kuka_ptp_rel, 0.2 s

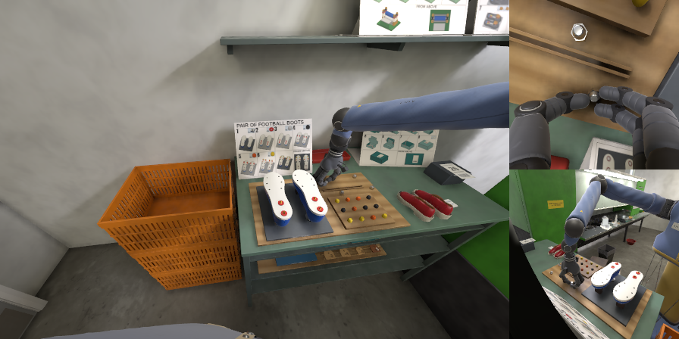R joints 106 17 -125 83 -62 19 23, 874 -76 15, 0 0 -100, -69 73 0, 10, tips 0 -19 159, 15 17 161, -15 11 160. Torso joints 662. Base. Camera 137 28 638, 72 29 -64, 37 -93 0

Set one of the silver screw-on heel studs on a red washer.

GRIP(8.6)
SET_thumb({thumb_x 0.0, thumb_y 1.2, thumb_z 0.7})
